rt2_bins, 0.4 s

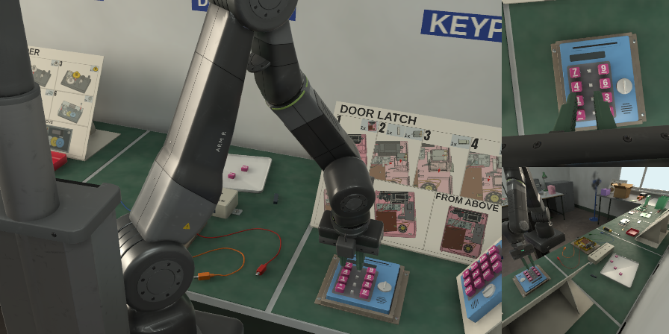R 343 -297 857, 35 -6 -93, -12 -99 2, 22. Base. Camera -589 -343 1562, 85 23 -48, 27 -96 1

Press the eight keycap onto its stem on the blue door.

0 183 190 137 120 142 112 191 128 128 128
